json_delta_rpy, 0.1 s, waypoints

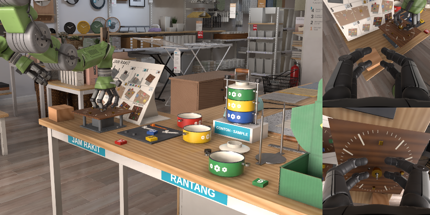R 614 -101 83, -1 0 -100, -100 2 1, 34, tips 18 -25 131, 18 25 131, -18 25 131, -18 -25 131. L 559 205 197, 53 -59 -62, -74 -67 0, 21, tips 18 18 147, 18 -18 147, -18 -18 147, -18 18 147. Base. Camera -661 -1199 462, 82 52 -22, 54 -84 0

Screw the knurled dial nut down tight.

{"right": {"position": {"x": 9.0, "y": 2.0, "z": -0.3}, "rotation": {"roll": 0.2, "pitch": -0.2, "yaw": 30.6}, "thumb": {"thumb_x": 0.0, "thumb_y": 0.1, "thumb_z": 0.0}, "index": {"index_x": 0.0, "index_y": -0.2, "index_z": -0.1}, "middle": {"middle_x": 0.0, "middle_y": 0.2, "middle_z": 0.1}, "ring": {"ring_x": 0.0, "ring_y": 0.7, "ring_z": -0.2}}, "left": {"position": {"x": -0.3, "y": -0.7, "z": 0.3}, "rotation": {"roll": -0.6, "pitch": -0.2, "yaw": -0.2}, "grip": 0.17, "thumb": {"thumb_x": 0.0, "thumb_y": -0.4, "thumb_z": -0.7}, "index": {"index_x": 0.0, "index_y": -0.4, "index_z": -0.5}, "middle": {"middle_x": 0.0, "middle_y": -0.4, "middle_z": -0.5}, "ring": {"ring_x": 0.0, "ring_y": -0.2, "ring_z": -0.5}}, "base": {"forward": 0.2, "left": 0.4, "turn_left": 0.0}}
